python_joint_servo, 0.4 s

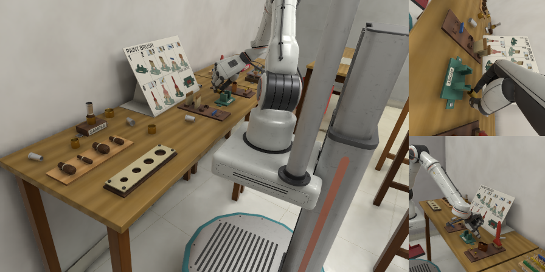R joints 66 31 102 -106 -76 30, 438 -431 42, 44 -24 -87, 47 88 0, 5, tips 21 47 176, 22 83 178, 9 62 96, -14 58 85, -30 58 76. Torso joints 463. Base. Camera -88 844 535, 36 -79 -49, -89 -45 8
arm.servo_j([1.157, 0.548, 1.787, -1.842, -1.319, 0.530])
arm.gripper.move(0.005)
arm.move_thumb(0.021, 0.047, 0.176)
arm.move_index(0.022, 0.083, 0.178)
arm.move_middle(0.009, 0.062, 0.096)
arm.move_ring(-0.014, 0.058, 0.085)
arm.move_little(-0.030, 0.058, 0.076)
torso.move(0.463)
base.move(0.000, 0.000, 0.000)

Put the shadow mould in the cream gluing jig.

arm.servo_j([1.071, 0.454, 1.787, -1.874, -1.499, 0.596])
arm.gripper.move(0.000)
arm.move_thumb(0.023, 0.057, 0.174)
arm.move_index(0.023, 0.076, 0.176)
arm.move_middle(0.009, 0.062, 0.091)
arm.move_ring(-0.014, 0.059, 0.081)
arm.move_little(-0.030, 0.059, 0.073)
